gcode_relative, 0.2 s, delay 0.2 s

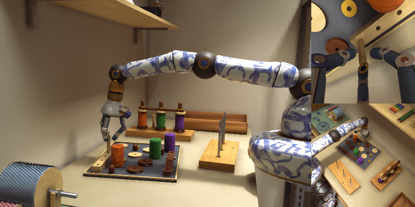R 757 10 878, 16 0 -99, 85 51 14, 28, tips 0 -22 146, 19 11 147, -19 11 147. Base. Camera 258 1121 1189, 27 -95 -14, -96 -27 2

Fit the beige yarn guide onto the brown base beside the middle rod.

G91 G1 X0.0 Y0.0 Z-0.7 A0.0 B0.0 C0.0 S27.9
